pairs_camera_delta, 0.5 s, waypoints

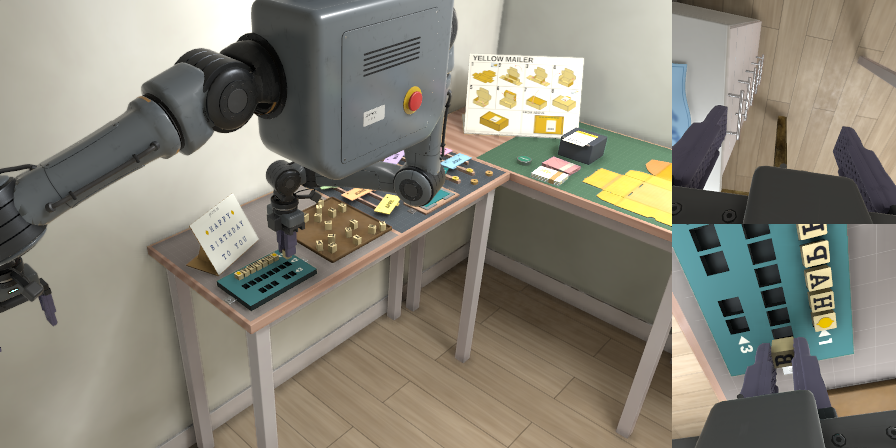R -127 65 1627, 0 85 53, -68 -39 62, 18. L -586 199 1178, 0 85 53, 71 -37 60, 94. Base. Camera 977, 0 -85 -53

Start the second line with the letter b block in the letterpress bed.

R: position x=+0 y=+12 z=+5 rotation rx=+0.0 ry=-1.6 rz=-1.0 grip=-18 | L: position x=+0 y=+0 z=+0 | base forward=+0 left=+0 turn_left=+0.0
